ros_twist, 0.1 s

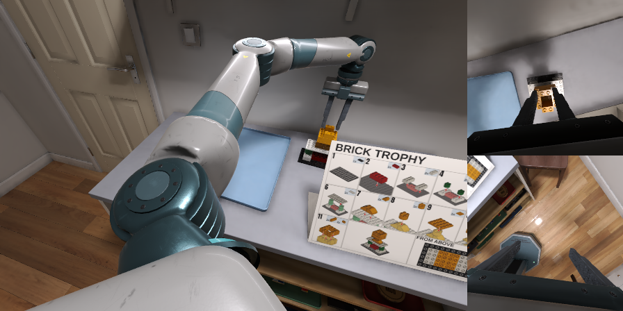R 441 -279 246, 0 0 -100, 0 -100 0, 128. L 678 555 164, 0 0 -100, 69 -72 0, 39. Base. Head 68 41. Camera 87 79 592, 28 70 -66, 93 -38 0

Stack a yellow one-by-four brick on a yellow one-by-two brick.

right_twist: {linear: {x: 0.000, y: 0.000, z: 0.000}, angular: {x: 0.00, y: 0.00, z: 0.00}}
right_gripper: {position: 0.128}
left_twist: {linear: {x: -0.074, y: 0.083, z: 0.075}, angular: {x: 0.00, y: 0.00, z: 0.08}}
left_gripper: {position: 0.039}
cmd_vel: {linear: {x: 0.000, y: 0.000}, angular: {z: 0.00}}
head: {pan: 0.00, tilt: 0.00}
